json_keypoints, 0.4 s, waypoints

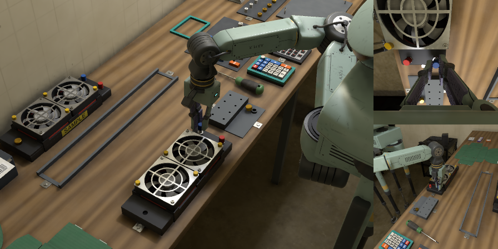R 599 -38 71, 0 0 -100, 100 6 0, 14. Base. Camera 20 813 1025, 43 -59 -68, -80 -60 1
{"arm": {"points": [598.4, -37.9, 191.2, 581.8, -39.2, 71.2, 615.4, -37.0, 71.3]}, "base": [0.0, 0.0, 0.000]}

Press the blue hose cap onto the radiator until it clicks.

{"arm": {"points": [598.1, -37.6, 178.4, 584.9, -38.8, 58.4, 611.5, -37.1, 58.4]}, "base": [0.0, -0.1, 0.000]}
